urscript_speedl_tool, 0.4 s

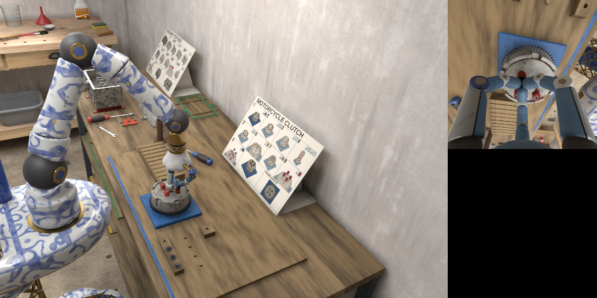R -102 802 958, 0 100 0, -99 0 -14, 4, tips 0 -12 133, 9 4 132, -8 4 132. Base. Camera 919, 4 56 83, 100 -7 0

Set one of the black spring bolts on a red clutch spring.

speedl(in_tool([-0.001, -0.002, -0.003, 0.00, -0.01, 0.16]), a=5)
rq_move(250)
set_thumb([0.000, 0.000, 0.000])
set_index([0.000, 0.000, 0.000])
set_middle([0.000, 0.000, 0.000])
set_base([0.000, 0.000, 0.000])
